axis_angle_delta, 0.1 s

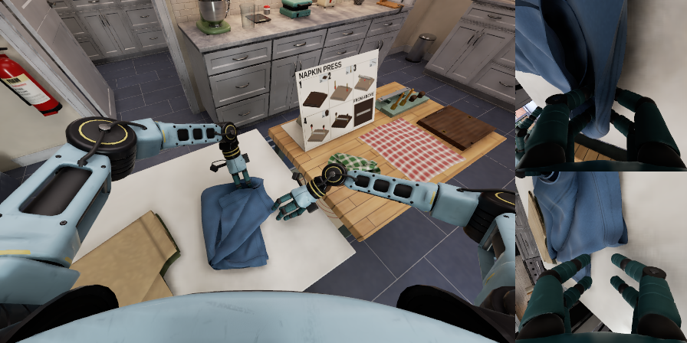R 359 -82 48, -23 67 -71, 24 -66 -71, 27, tips 18 -22 131, 19 22 131, -19 22 131, -19 -21 131. L 473 49 45, -36 -27 -89, 89 20 -42, 0, tips 18 8 128, 19 -8 129, -19 -9 130, -19 6 128. Base. Head 0 54. Camera 127 -1 621, 58 0 -81, 0 -100 0

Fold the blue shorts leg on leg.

right position: 0.4 -1.5 0.3; rotation: -0.98 -0.22 0.00 2.0; gripper: 2.8; thumb: 0.0 0.0 0.0; index: 0.0 0.0 0.0; middle: 0.0 0.0 0.0; ring: 0.0 0.0 0.0
left position: 0.0 0.0 0.0; thumb: 0.0 -1.8 -1.0; index: 0.0 2.9 -2.0; middle: 0.0 3.2 -2.2; ring: 0.0 -2.9 -2.0
base: 0.0 0.0 0.0
head: -0.1 0.0
